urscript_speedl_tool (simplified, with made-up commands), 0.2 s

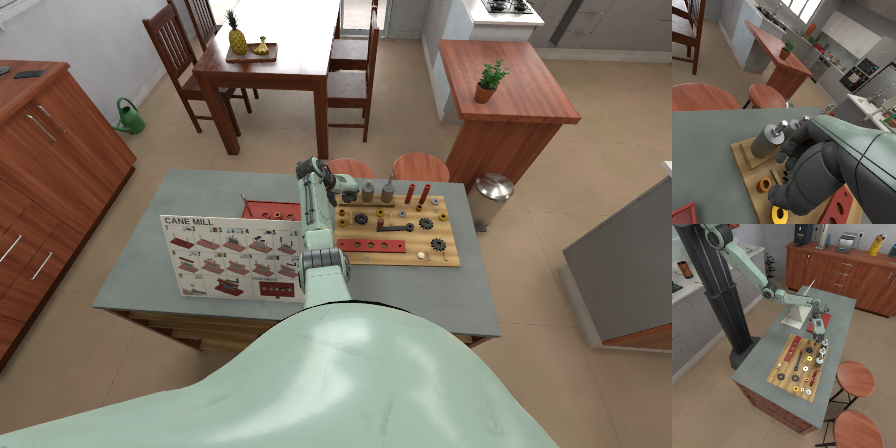R 20 822 665, 0 100 0, 86 0 51, 34, tips 20 29 149, 31 82 150, 8 83 150, -14 48 80. Base. Head 11 56. Camera 921, 0 83 56, 100 0 0

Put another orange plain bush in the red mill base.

speedl(in_tool([-0.004, 0.009, 0.099, -0.01, 0.04, 0.18]), a=5)
rq_move(179)
set_thumb([0.000, 0.000, 0.000])
set_index([0.000, 0.000, 0.000])
set_middle([0.000, 0.000, 0.000])
set_ring([0.000, 0.000, 0.000])
set_base([0.000, 0.000, 0.00])
set_head([0.00, 0.00])
